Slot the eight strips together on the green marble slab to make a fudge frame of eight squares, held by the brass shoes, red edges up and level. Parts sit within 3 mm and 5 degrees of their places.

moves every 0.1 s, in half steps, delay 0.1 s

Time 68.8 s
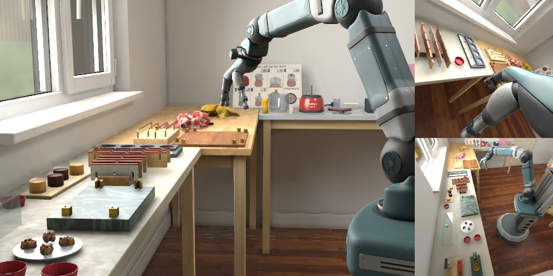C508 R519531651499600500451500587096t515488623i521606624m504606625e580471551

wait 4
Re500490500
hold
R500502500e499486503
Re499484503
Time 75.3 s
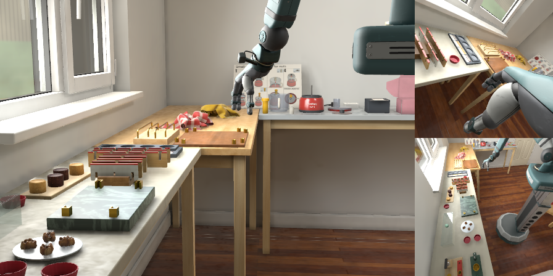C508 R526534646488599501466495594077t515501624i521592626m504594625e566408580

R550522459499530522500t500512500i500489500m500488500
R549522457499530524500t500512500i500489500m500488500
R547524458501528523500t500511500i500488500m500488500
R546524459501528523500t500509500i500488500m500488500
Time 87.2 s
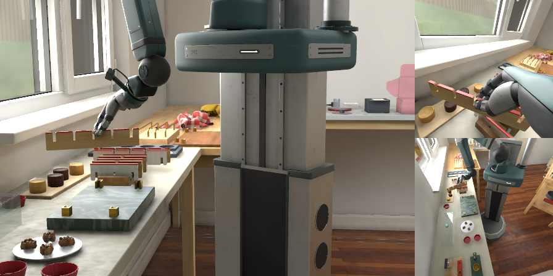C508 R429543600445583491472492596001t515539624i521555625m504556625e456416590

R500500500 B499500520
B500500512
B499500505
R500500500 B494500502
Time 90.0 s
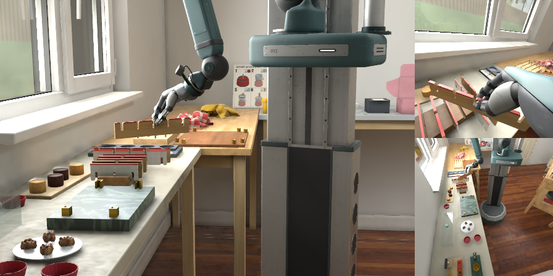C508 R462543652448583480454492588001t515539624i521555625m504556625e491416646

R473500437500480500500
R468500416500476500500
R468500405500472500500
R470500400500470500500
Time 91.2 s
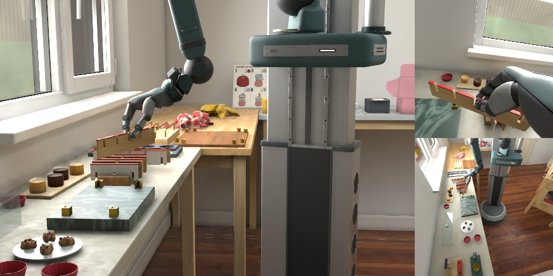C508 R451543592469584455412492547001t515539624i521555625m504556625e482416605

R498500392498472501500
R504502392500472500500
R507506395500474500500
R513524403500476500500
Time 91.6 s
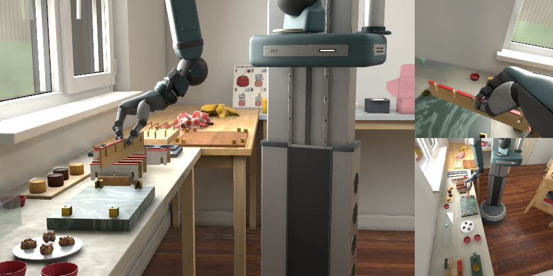C508 R451543568479584450404492527001t515539624i521555625m504556625e485415590

R515542418498480501500
R512544443497486499500
R510538467499492498500
R507524486500496500500i499488495m501495498
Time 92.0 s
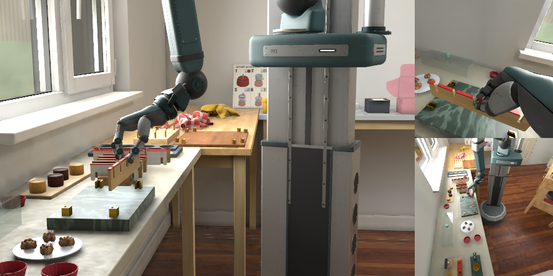C508 R454552553486584447401493515001t515539624i521555625m504556625e486423578

R504510494
hold
hold
hold
R500512500
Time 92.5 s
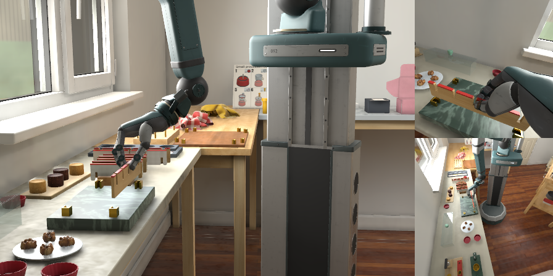C508 R455554551487584447401493514001t515539624i520555625m504556625e485426576

R499522498501498502500
R499518498
R500510500
hold
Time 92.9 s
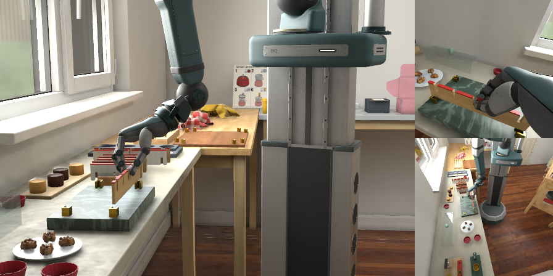C508 R455557551486584447401492513001t515539624i520555625m504556625e484430575

hold
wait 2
R501502502
R501506502
R500508500
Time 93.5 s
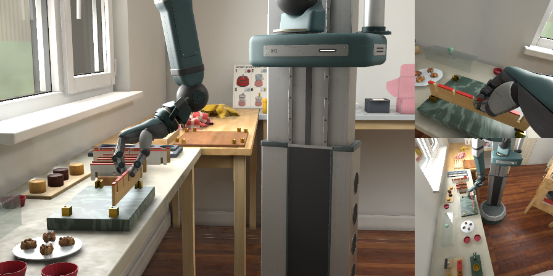C508 R455558551486584447401492513001t515539624i520555625m504556625e484430575

R500508500
R500510500
R500510500
R500510500
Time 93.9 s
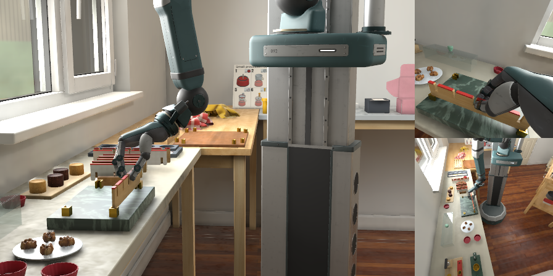C508 R455560551486584447401492513001t515539624i520555625m504556625e483432575

R500510500
R500508500
R500508500
R500510500
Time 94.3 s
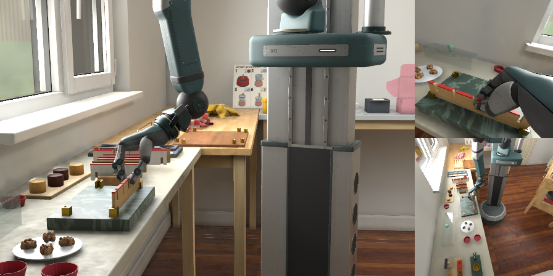C508 R455562551486584447401492513001t515539624i520555625m504556625e483435574

R501508502
hold
hold
R500502500
hold
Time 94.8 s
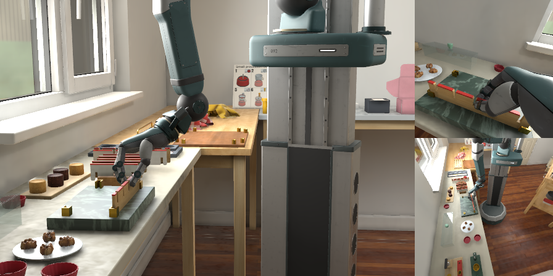C508 R455564551486584447401492513001t515539624i520555625m505555625e482436574

Rt501507498i500494498m500498499
R500500500t499500500i500500501m500499500
Rt500498500i500502500m500502500
Rt500496500i500504500m500504500
R500500500
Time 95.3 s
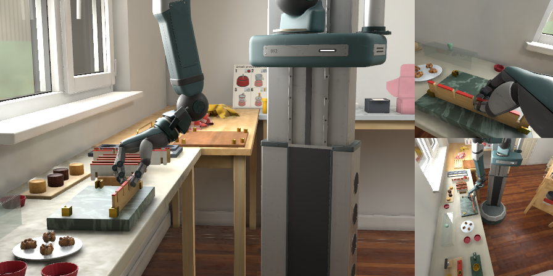C508 R455564551486584447401492513004t515537624i520557626m504557626e482436574

Ri500503500
Rt500498500
hold
R498486501
R499464503500500500500i501500500
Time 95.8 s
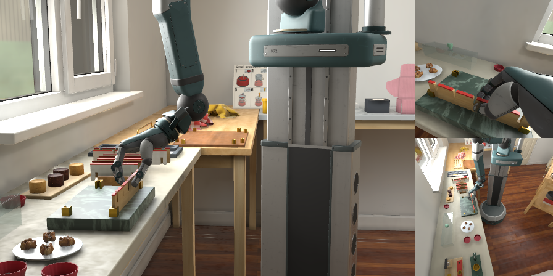C508 R455564551486584447401492513011t515534624i520560626m504560626e482436574

R494448518500504500500
R482442545500512500500
R477452573498520501500
R479474594498526501500
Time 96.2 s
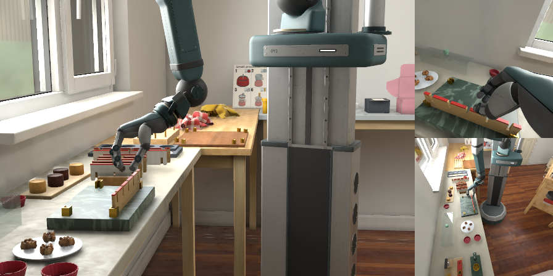C508 R453553556484584448402492517011t515534624i521560626m504560626e484426579

R481492604498528501500
R487500608500528500500
R492500610500528500500
R492500610500530500500
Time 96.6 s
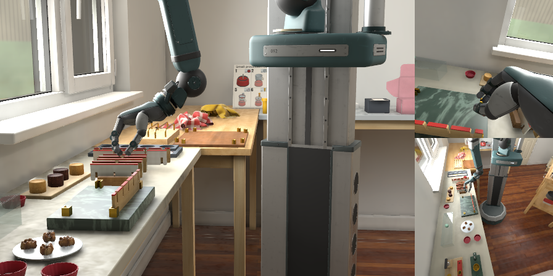C508 R448550578473583451407492537011t515534624i521560626m504560626e480423594

R492500610500530500500
R494500609500530500500
R497500610500530500500
R499500611500530500500
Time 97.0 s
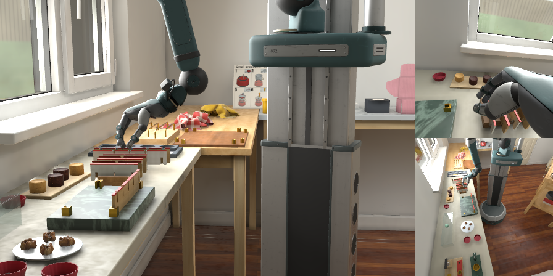C508 R446550601463583457418493556011t515534624i521560626m504560626e478423610

R501500610500530500500
R506500611501530502500
R510500611501530502500
R514500609500528500500
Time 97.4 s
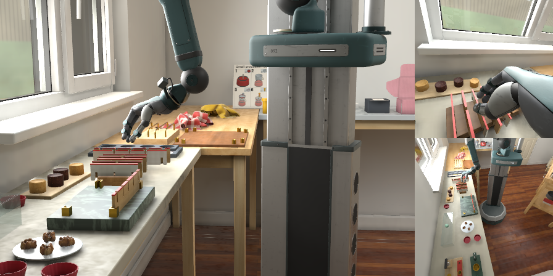C508 R446550625454582466432493573011t515534624i521560626m504560626e480423627

R518498603500528500500
R520498594500526500500
R516500567500518500500
R508500534
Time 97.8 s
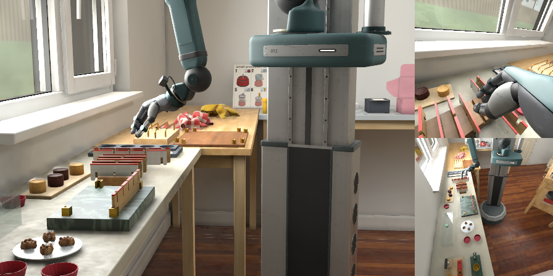C508 R449550648448582475449493586011t515534624i521560626m504560626e485423642

hold
hold
hold
B502500497
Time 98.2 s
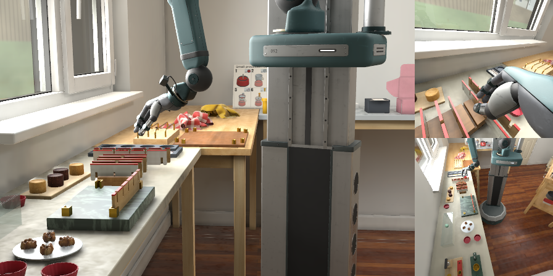C508 R450550652447582477452493587011t515534624i521560626m504560626e486423644

B509500487
B519500474
B528499461
R499502498 B536498449
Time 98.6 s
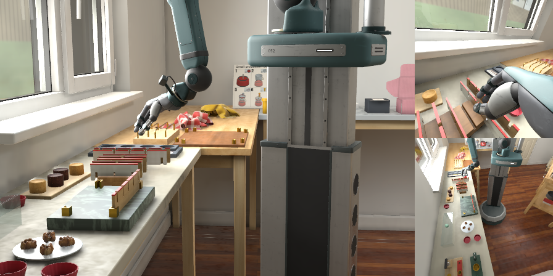C508 R450550653446582479455493589011t515534624i521560626m504560626e485423644

B542498440
B547497434
B551497429
R500500500 B553496427
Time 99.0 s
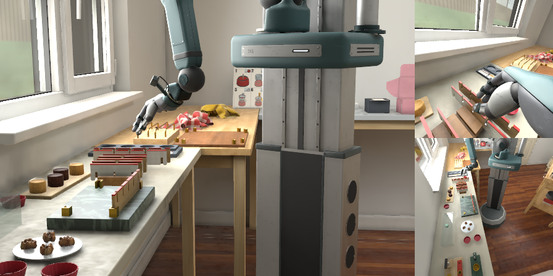C508 R447550657444582489472493596011t515534624i521560626m504560626e481423642

B553496427
B550497431
B546497438
B540498445
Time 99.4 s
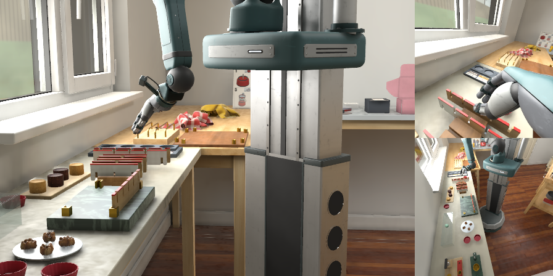C508 R445550662443582502494493600011t515534624i521560626m504560626e474423640

B533498455
B524499466
R501498502 B515499479
B506499492
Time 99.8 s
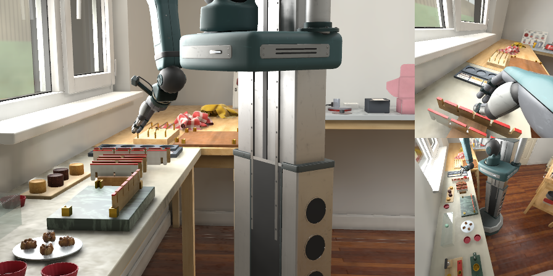C508 R444550666444582510508493599011t515534624i521560626m504560626e470423640

R502500499
hold
hold
R497500499
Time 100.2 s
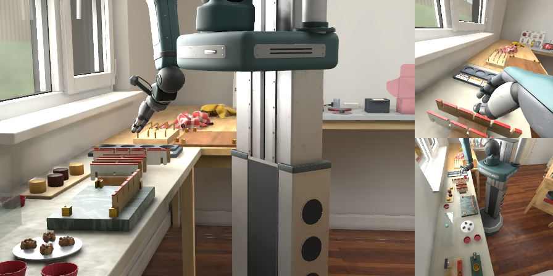C508 R444550667444582511509493599011t515534624i521560626m504560626e470423640

hold
hold
R502520504 B500500500
R502540506500502500500
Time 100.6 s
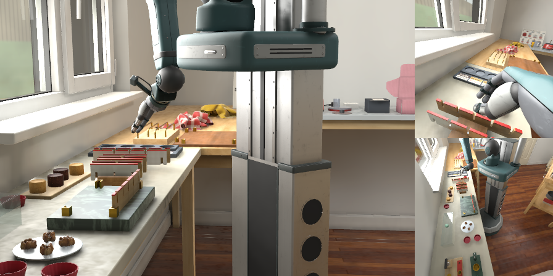C508 R444550667443582511509493599011t515534624i521560626m504560626e470423640

R502542506
R502532504501502502500
R503520501
R503510501
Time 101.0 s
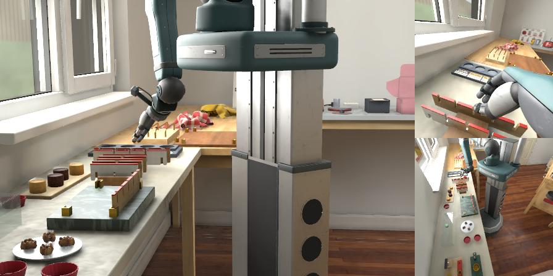C508 R444558668443581512510493599011t515534624i521560626m504560626e469432643

hold
R500500500
hold
hold
R500514500
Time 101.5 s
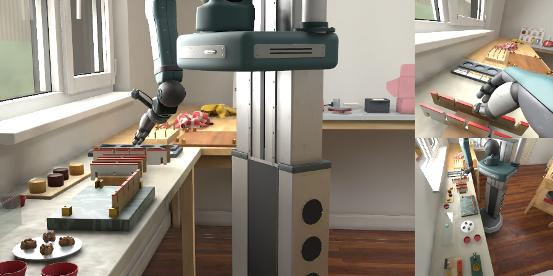C508 R445559668443581512511493599011t515534624i521560626m504560626e468433643

R498528501
R498530501
R500526500t500505500i500494500m500495500
R502516499
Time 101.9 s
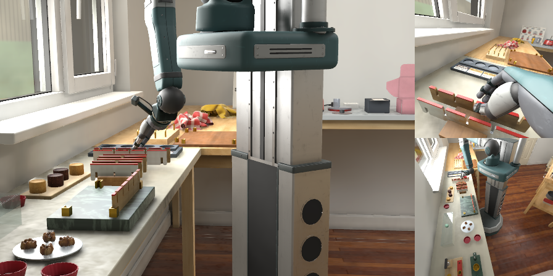C508 R444565668443581512511493599011t515534624i521560626m504560626e468438644

R502506499i500493499m500494499
R500502500t500501500i500495499m500494499
Rt501504499i499496499m500499499
Rt501511497i499494498m500498499
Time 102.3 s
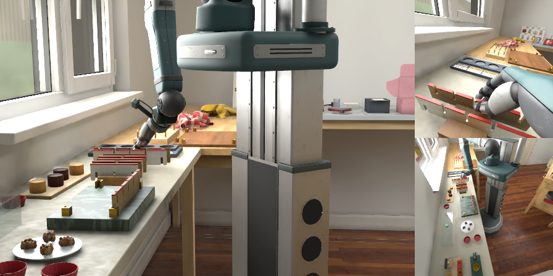C508 R445566668443581512511493599003t515536625i522554626m504554626e468440645

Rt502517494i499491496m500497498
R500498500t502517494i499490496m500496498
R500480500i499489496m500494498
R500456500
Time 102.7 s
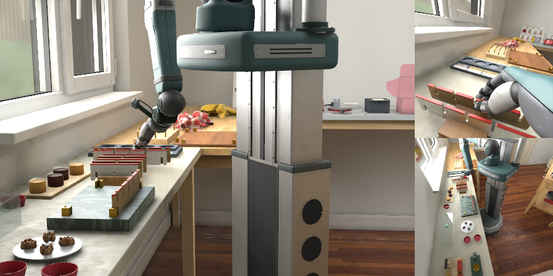C508 R445565668443581512511493599001t515538624i521554626m504555625e468440645

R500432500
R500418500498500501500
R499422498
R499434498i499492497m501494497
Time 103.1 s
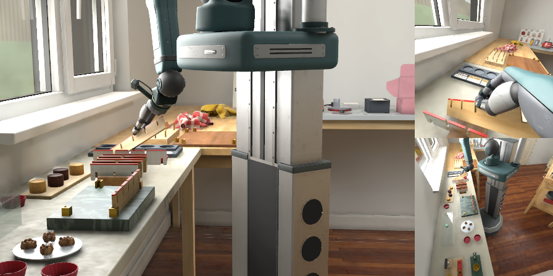C508 R445550668443581511511494599000t516543623i521549624m504554626e470426641

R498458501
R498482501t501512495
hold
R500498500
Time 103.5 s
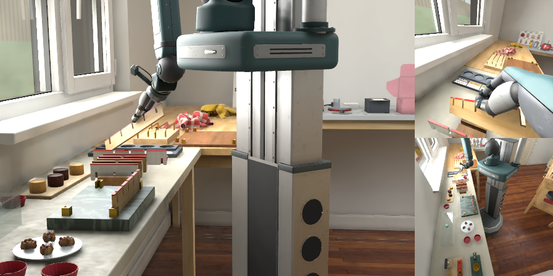C508 R445543668443581511511494599000t516542623i521550625m505554625e472416637

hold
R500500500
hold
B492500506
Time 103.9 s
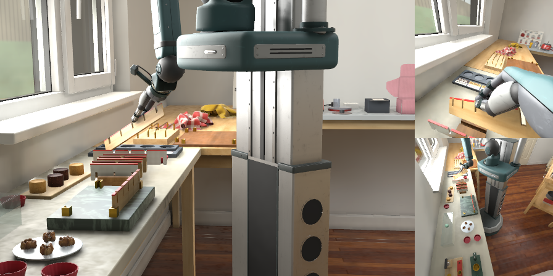C508 R445543668443581511511494599000t516542623i521550625m505554625e472415637

B478500517
B464499527
R505498502 B453499534
B446498539
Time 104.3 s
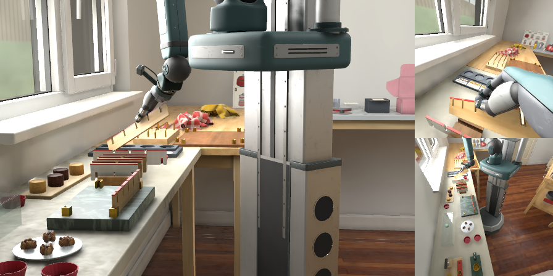C508 R449543668442581508505494600000t516542623i521550625m505554625e477416639

B443498543
B444498543
B449498538
B458499532
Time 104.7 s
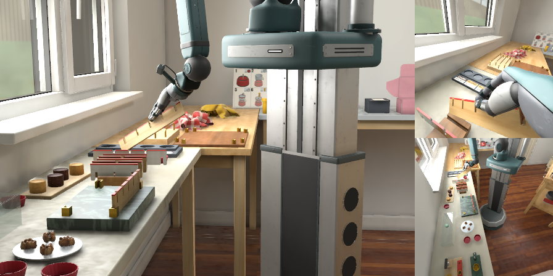C508 R458542672442581500492494599000t516542623i521550625m505554625e490415646

B471499521
B487500511
R499500498
hold
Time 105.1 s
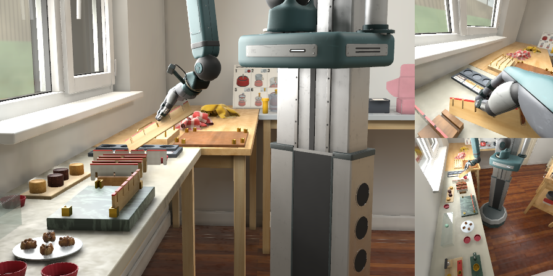C508 R463542674442581497486494599000t516542623i521550625m505554625e496415651

R500500500
R501500502500500500500
hold
R499500498
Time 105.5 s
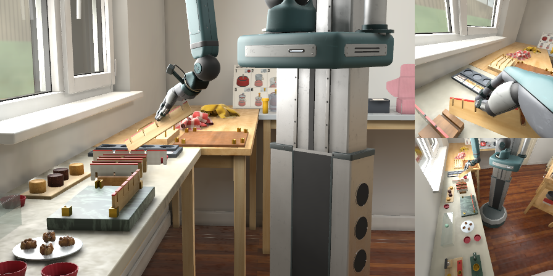C508 R462543674442581497486494599000t516542623i521550625m505554625e496416651

hold
hold
R495500498504496500500
R487502495512492502500
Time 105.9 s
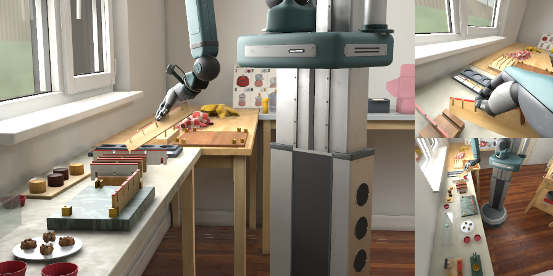C508 R462543673442581497486493599000t516542623i521550625m505554625e496416651

R482502493514490503500
R482502493514490503500
R482502493514490503500
R481502491514490503500
